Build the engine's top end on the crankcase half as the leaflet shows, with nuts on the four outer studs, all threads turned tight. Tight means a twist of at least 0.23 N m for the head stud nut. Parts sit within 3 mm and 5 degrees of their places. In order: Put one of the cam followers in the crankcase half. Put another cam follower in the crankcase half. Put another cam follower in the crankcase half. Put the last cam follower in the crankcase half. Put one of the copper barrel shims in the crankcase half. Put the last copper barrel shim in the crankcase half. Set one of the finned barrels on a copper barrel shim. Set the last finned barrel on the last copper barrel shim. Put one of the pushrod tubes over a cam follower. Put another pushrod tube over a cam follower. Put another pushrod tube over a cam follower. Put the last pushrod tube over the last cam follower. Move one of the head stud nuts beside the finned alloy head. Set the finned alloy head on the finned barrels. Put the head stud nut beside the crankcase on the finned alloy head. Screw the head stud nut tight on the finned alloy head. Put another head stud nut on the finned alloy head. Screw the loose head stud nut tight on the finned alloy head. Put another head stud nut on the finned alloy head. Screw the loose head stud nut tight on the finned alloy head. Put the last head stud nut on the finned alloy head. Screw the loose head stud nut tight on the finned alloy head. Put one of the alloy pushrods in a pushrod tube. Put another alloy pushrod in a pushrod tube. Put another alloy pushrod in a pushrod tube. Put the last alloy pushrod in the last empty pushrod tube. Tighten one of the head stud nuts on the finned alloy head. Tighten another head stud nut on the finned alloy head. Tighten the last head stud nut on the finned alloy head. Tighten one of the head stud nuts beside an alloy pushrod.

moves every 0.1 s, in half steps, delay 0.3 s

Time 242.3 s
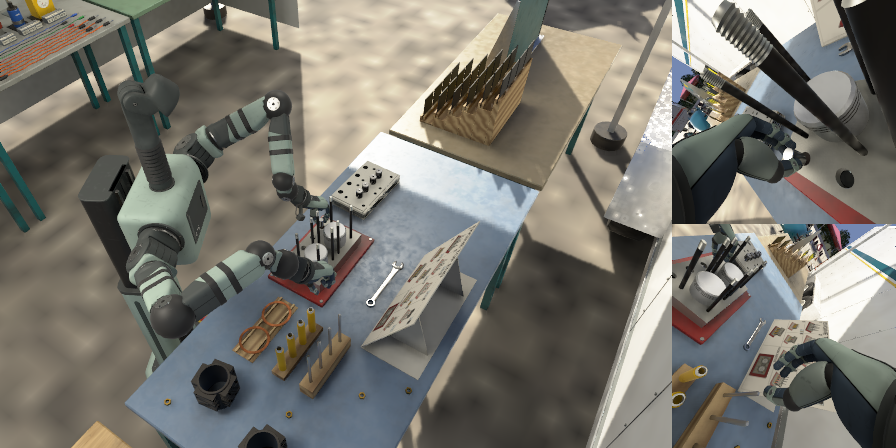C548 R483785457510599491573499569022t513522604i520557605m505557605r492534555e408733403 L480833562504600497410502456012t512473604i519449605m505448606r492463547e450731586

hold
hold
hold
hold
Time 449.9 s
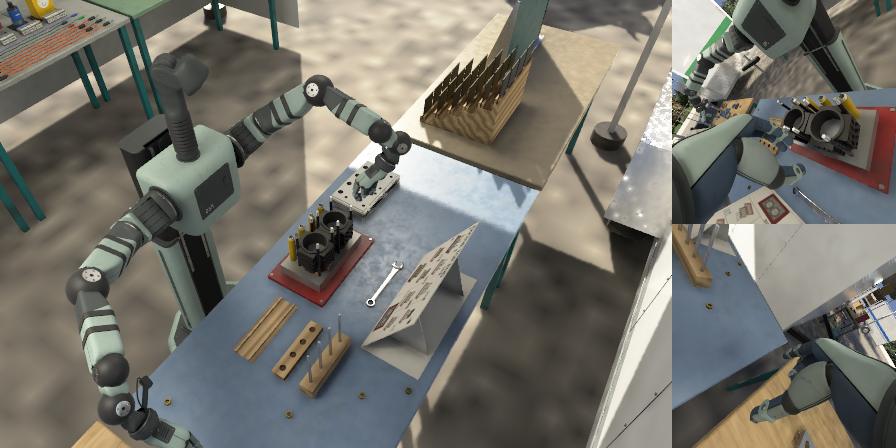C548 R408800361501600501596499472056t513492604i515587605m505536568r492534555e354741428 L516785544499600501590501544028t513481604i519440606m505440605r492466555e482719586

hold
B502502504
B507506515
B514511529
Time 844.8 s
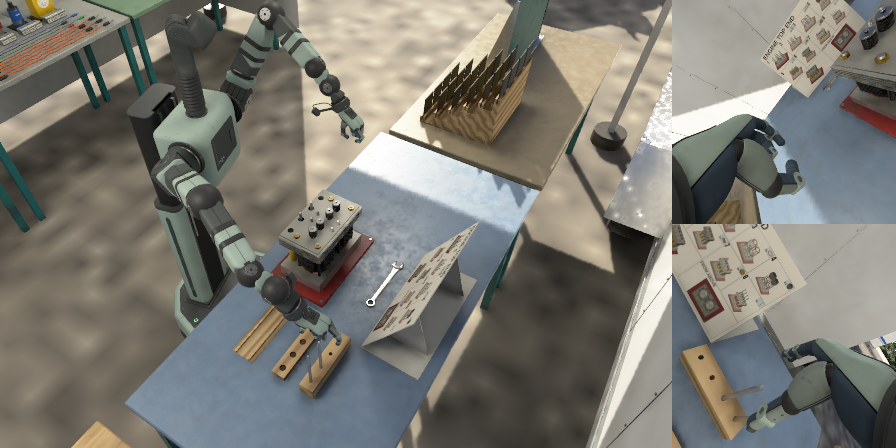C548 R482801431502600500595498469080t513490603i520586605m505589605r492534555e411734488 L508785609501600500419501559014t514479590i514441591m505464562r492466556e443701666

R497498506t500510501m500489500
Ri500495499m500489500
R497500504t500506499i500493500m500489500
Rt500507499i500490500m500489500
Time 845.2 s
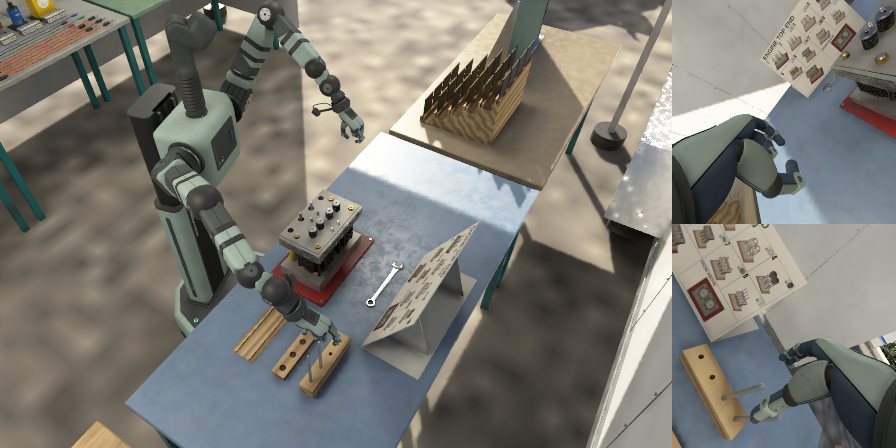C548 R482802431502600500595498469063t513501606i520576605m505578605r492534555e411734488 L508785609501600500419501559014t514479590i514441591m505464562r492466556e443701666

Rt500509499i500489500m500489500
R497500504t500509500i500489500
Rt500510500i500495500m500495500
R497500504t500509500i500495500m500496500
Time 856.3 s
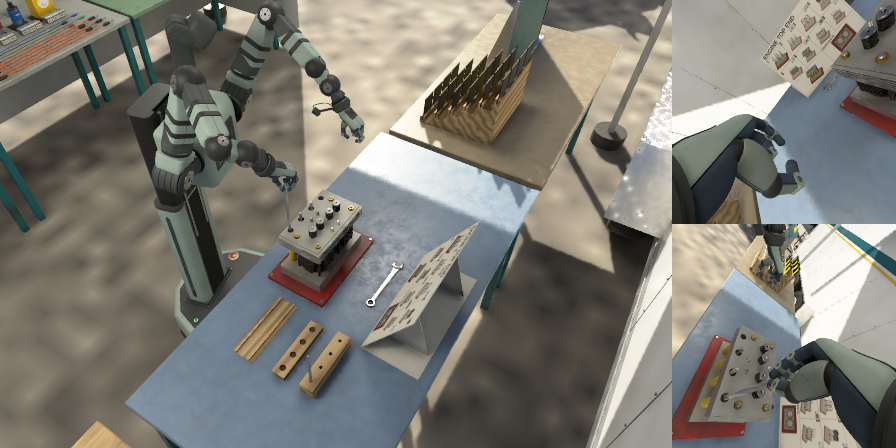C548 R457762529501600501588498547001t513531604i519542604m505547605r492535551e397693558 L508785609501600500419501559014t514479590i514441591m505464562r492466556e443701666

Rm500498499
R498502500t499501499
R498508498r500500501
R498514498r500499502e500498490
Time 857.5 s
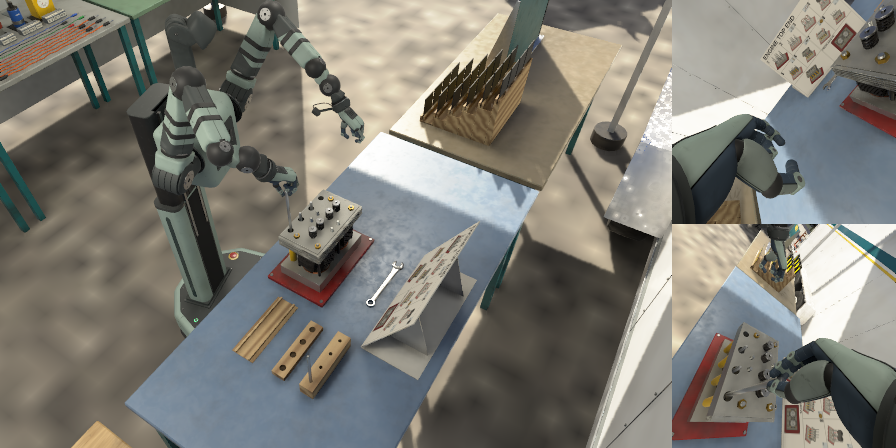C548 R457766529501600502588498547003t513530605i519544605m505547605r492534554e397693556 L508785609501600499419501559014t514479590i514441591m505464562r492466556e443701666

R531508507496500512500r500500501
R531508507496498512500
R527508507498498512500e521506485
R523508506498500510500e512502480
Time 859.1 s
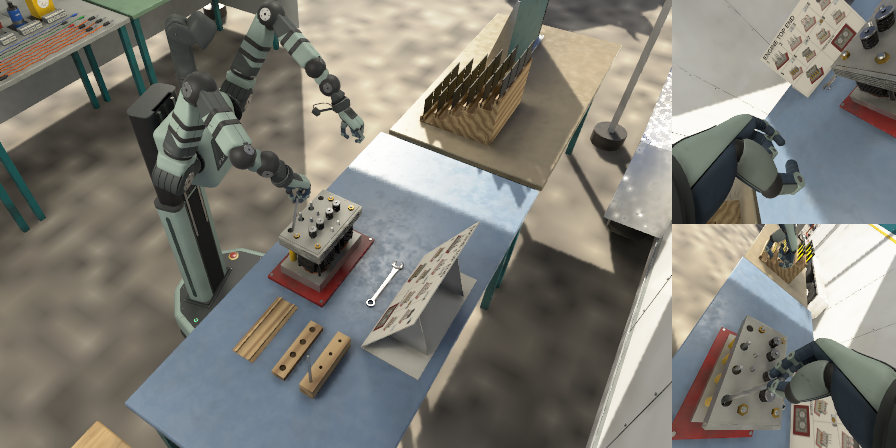C548 R465775530491600499588508548003t513530605i519544605m505548606r492534555e405695554 L508785609501600499419501559014t514479590i514441591m505464562r492466556e443701666

R469510493505500483500
R463516492506500479500
R463524490504500478500
R477542494
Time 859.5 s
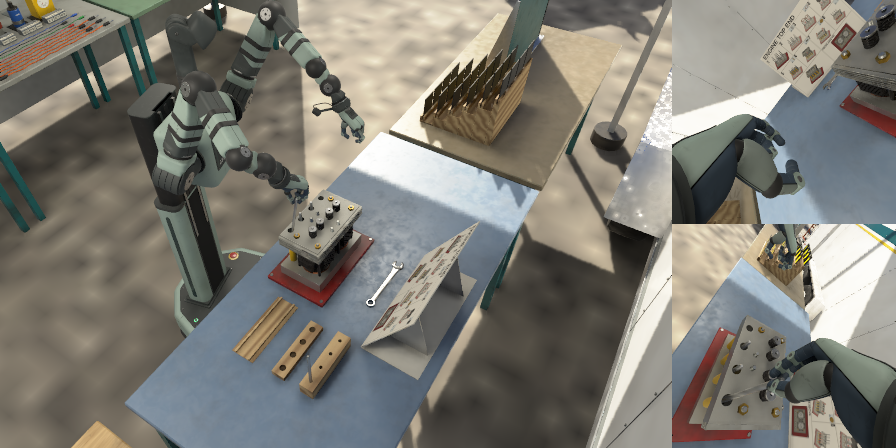C548 R462776530498600501588501548003t513530605i519544605m505548606r492534555e403694553 L508785609500600499419501559014t514479590i514441591m505464562r492466556e443701666

R492558499501498496500
R498566502t500502499
R498566502
R496556501
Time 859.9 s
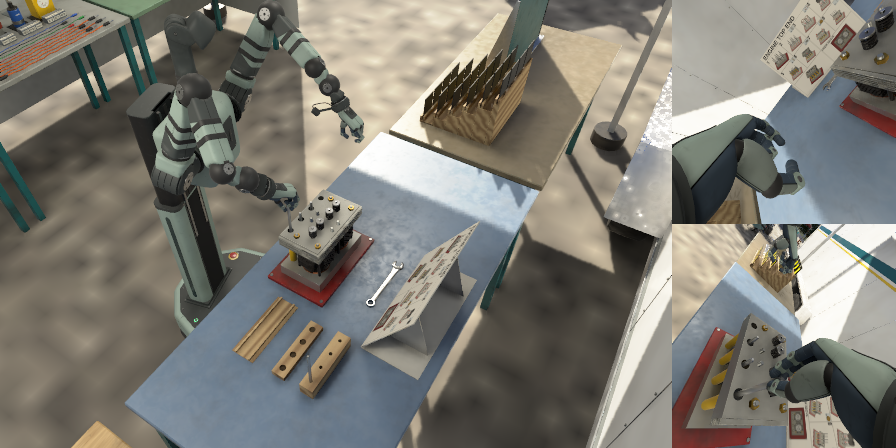C548 R457785529509600502587491548003t513530605i519544605m505548606r492534555e405695548 L508785609501600499419501559014t514479590i514441591m505464562r492466556e443701666

R496544499
R496532499
R498522502
R498512502
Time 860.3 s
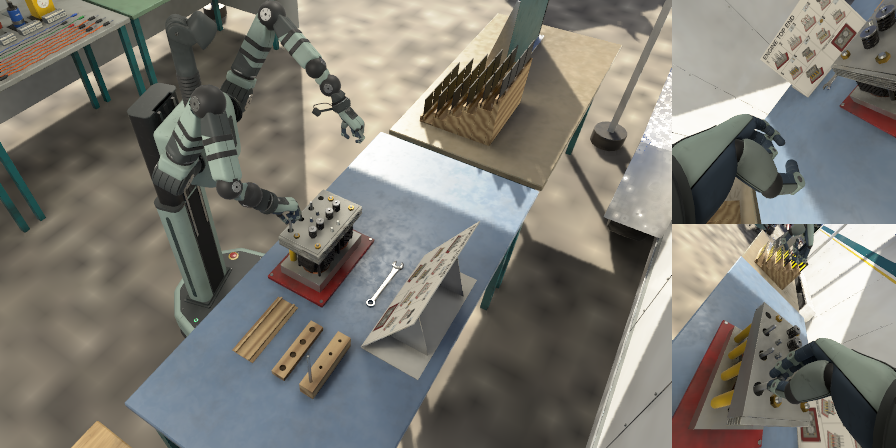C548 R457798529509600503587491548003t513530605i519544605m505548606r492534555e413699542 L508785609501600500419501559014t514479590i514441591m505464562r492466556e443701666

hold
hold
hold
Rt500501500
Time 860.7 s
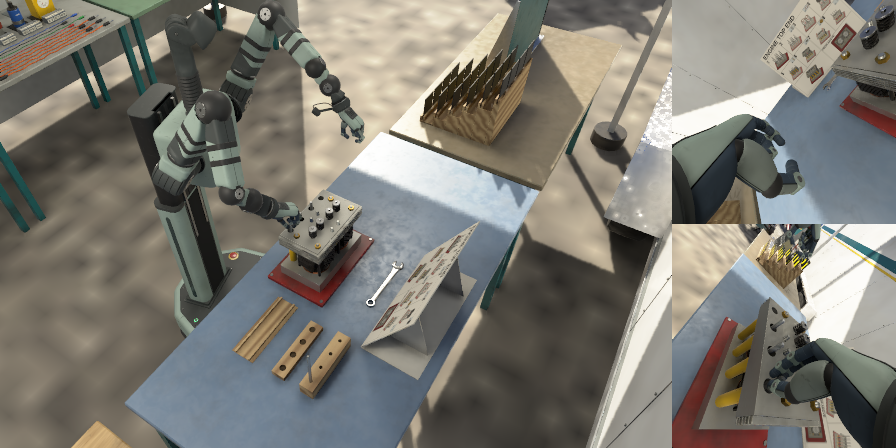C548 R457801529509600503587491548002t513531604i519544605m505548606r492534555e415701540 L508785609501600499419501559014t514479590i514441591m505464562r492466556e443701666

Rt500501500m500499500
Rt500499500i500501500m500501500
hold
Rt500498500i500502500m500502500
Rt500498500i500502500m500502500
Rt500495500i500506500m500505500
Rt500495500i500509500m500505499
Rt500497500
hold
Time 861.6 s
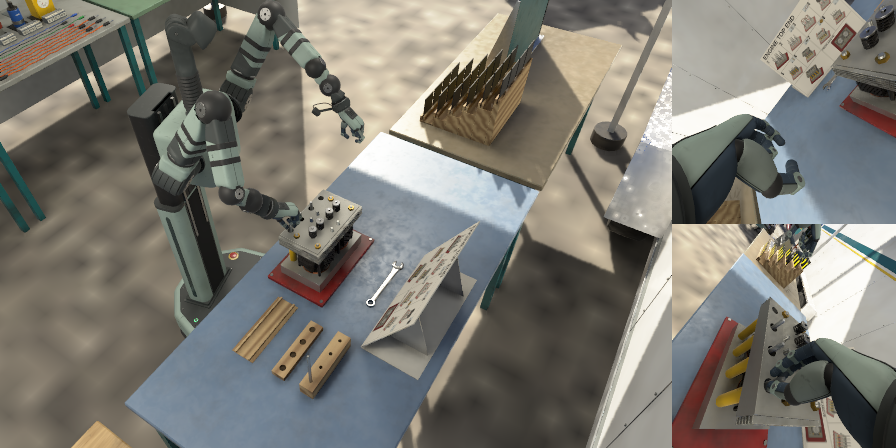C548 R457801529509600502587491548008t513528605i519547605m505551606r492534555e415701540 L508785609501600500419501559014t514479590i514441591m505464562r492466556e443701666

Rr500500501
hold
R498492500
R498480500
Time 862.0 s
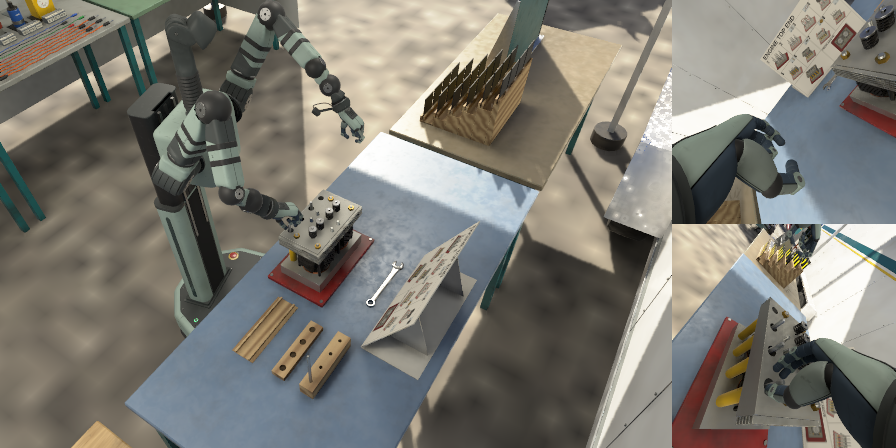C548 R457801529509600502587491548017t513525605i519554605m505555605r492534555e415701540 L508785609501600500419501559014t514479590i514441591m505464562r492466556e443701666

R498472500
R498470500
R498478500e494496513
R498490500
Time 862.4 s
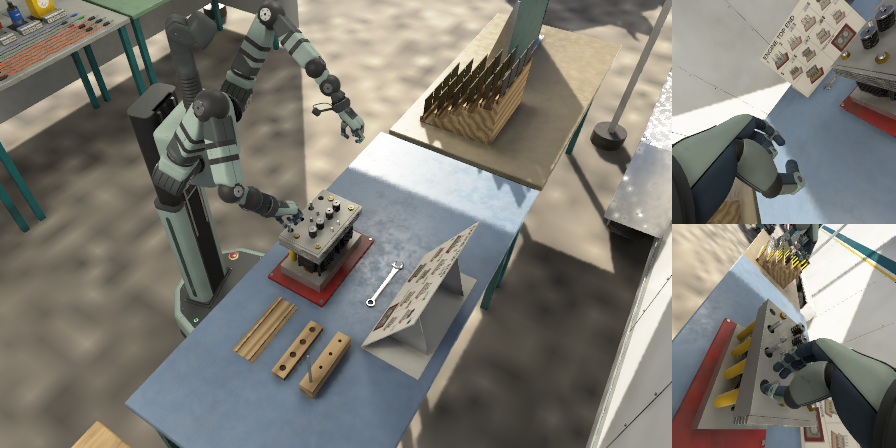C548 R457797529509600502587491548017t513525605i519554605m505555605r492534556e413699542 L508785609501600500419501559014t514479590i514441591m505464562r492466556e443701666

hold
hold
hold
hold
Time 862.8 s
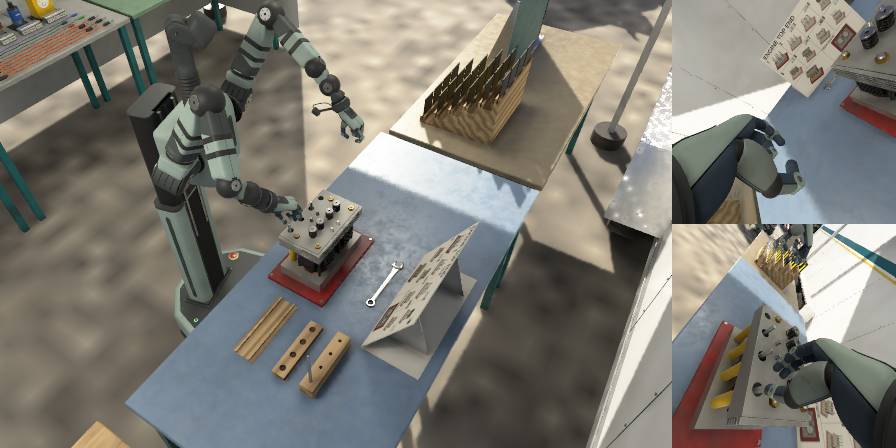C548 R457795529509600502587491548017t513525605i519554605m505555605r492534556e411698544 L508785609501600499419501559014t514479590i514441591m505464562r492466556e443701666

R499502496500498500500
R504508490498498502500e501502482
R511514486493496503500e498500473
R515516480491496503500e498500465
R522518475491496503500e497504455
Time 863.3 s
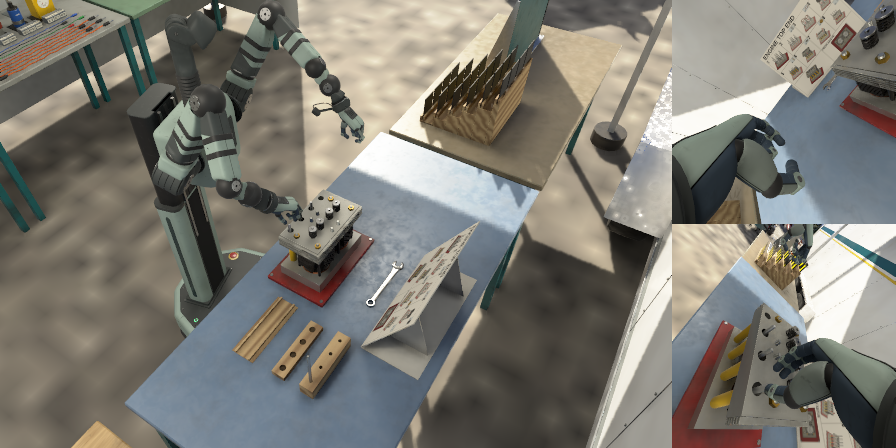C548 R458795528508600502587492549017t513525605i519554605m505555605r492534556e411698542 L508785609501600499419501559014t514479590i514441591m505464562r492466556e443701666

R529520470490496500500e495506446
R538518466488496500500e492510440
R547512459486500498500e490512436
R562504445483506493500e489516429
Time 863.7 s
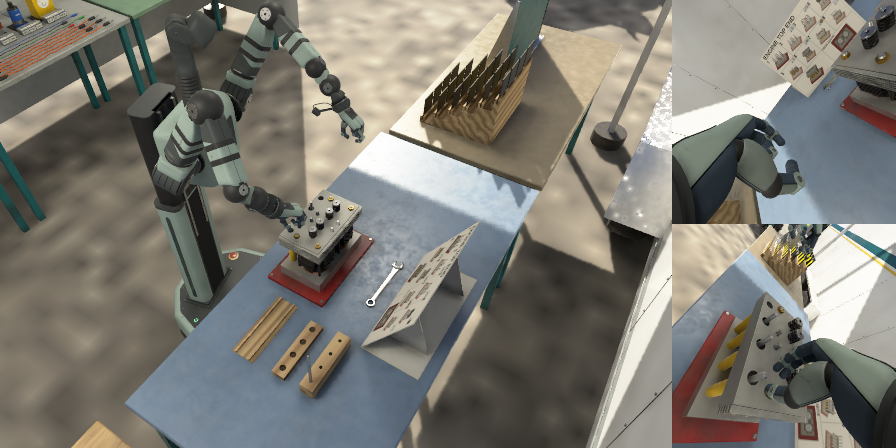C548 R462799523506600496585497552017t513525605i519554605m505555605r492534556e410699532 L508785609501600499419501559014t514479590i514441591m505464562r492466556e443701666

R584500423483512491500m498506503e488524423
R507508493504500503500t500501500i500499500m496507503e501498506
R514510488504502503500m496508503e504498511 B501500500
R512508486m495509503
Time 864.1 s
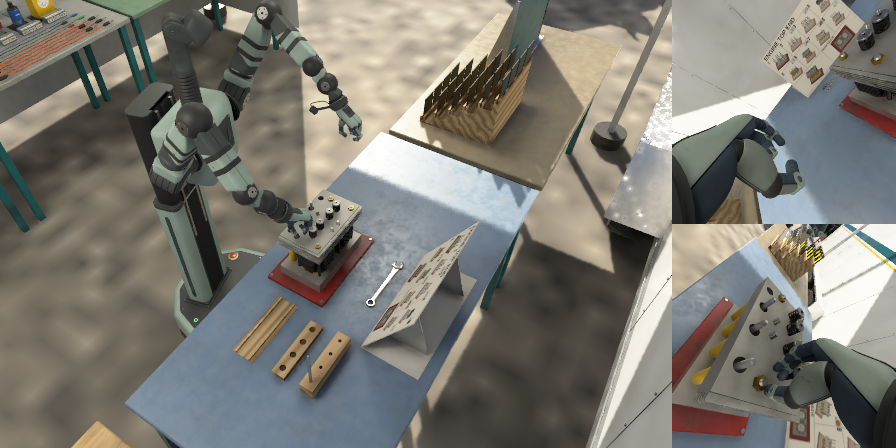C548 R467801521508599488583500556014t513524605i520554605m508548603r492534556e407701520 L505784612502600499419502559014t514479590i514441591m505464562r492466556e443701666

Rm495510503
Rm495512504
R517498483t501499500i500501500m495513504
R520482477t502494500i500504500m494517502
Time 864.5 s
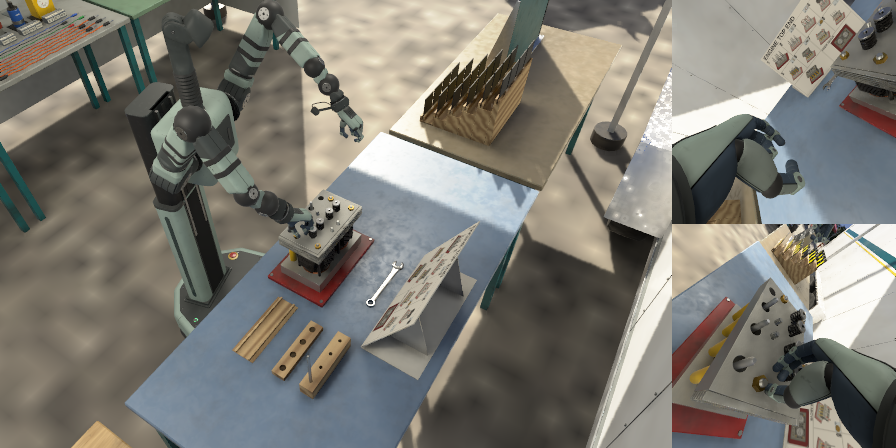C548 R467802521507599490581500558012t512525604i520553605m507547603r492534556e407700521 L507785609501600499419501559014t514479590i514441591m505464562r492466556e444701666

R524466467500510500500t503493500m495518502
R527464436500520498500m494517501 L505502495
R534472396501528494500t500498500m492516501
R506506491502500500500t499502500i500499500m490510500
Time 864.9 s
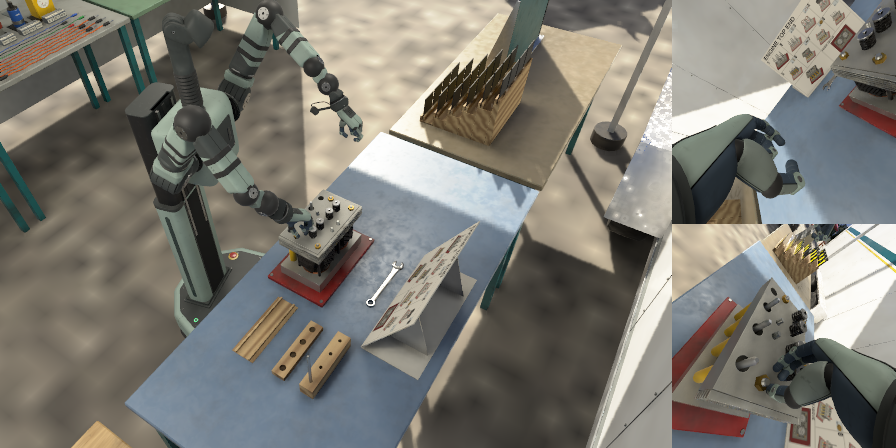C548 R466801521505599490581502558018t512523604i520555605m506553605r492534556e405699522 L507785610501600499419501559014t514479590i514441591m505464562r492466556e443701666

Rm499498500
Rm503490499
Ri500505501m506488499
Ri500507501m506488498
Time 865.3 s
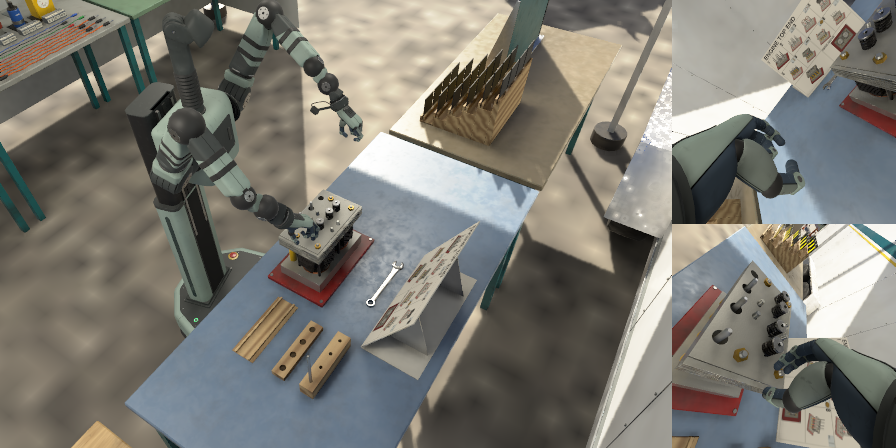C548 R467800515504600491583502556027t513521604i519553605m498567606r492534556e405699520 L508785608500600500419500559014t514479590i514441591m505464562r492466556e444700666

R491498519i500507501m506491498
R495500515500496502500i500504501m504498500
Rt500499500i500501500m503505502
R497502504i500499500m503509503
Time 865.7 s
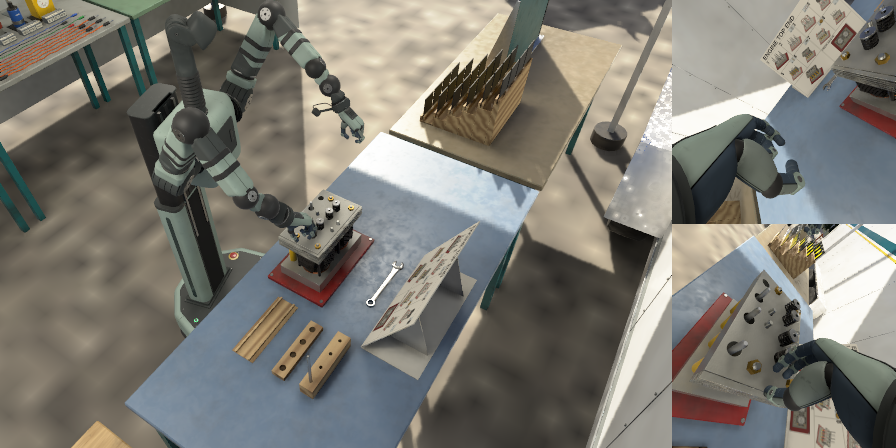C548 R466800516504600492583502555019t513522604i520556605m503551603r492534556e404699520 L507785609501600500419501559014t514479590i514441591m505464562r492466556e443700667

R492500499m503512504
R487498494m503513504
R487496494m503512503
R488488496m502510502
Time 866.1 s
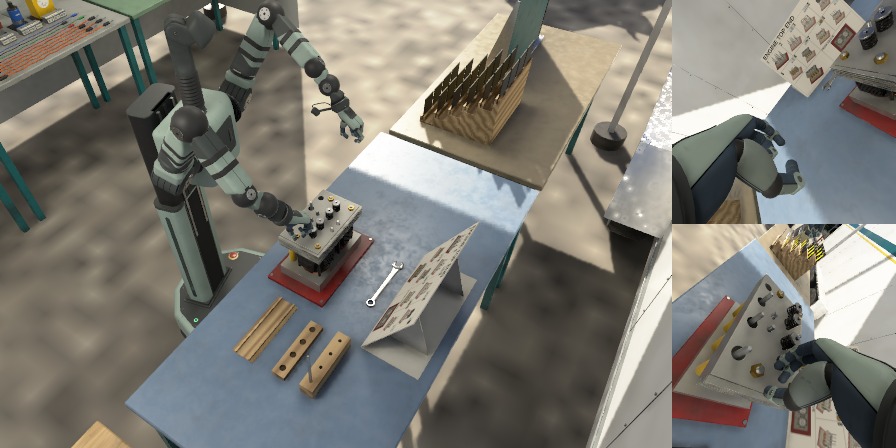C548 R465800517503600491583502556019t513522604i520558605m506548603r492534556e403699520 L507785609501600500419501559014t514479590i514441591m505464562r492466556e443700667

R492478497504500503500m501506501
R496472497506500503500m498500500
R498468498506500503500m497496499
R498466498508500503500m497495499
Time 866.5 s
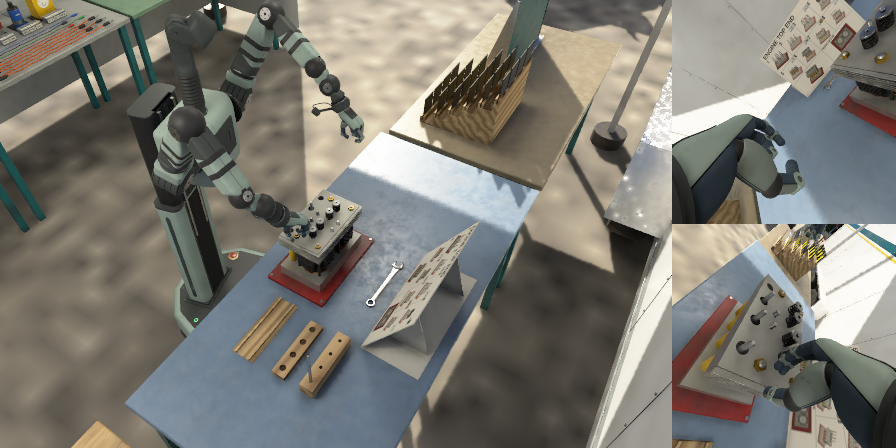C548 R463798515503600492582502557026t512521604i520558606m509562606r492534556e401698520 L508785610501600500419501559014t514479590i514441591m505464562r492466556e443700667

R498468500508498503500
R498468500506498503500
R498472500506500503500
R498484500
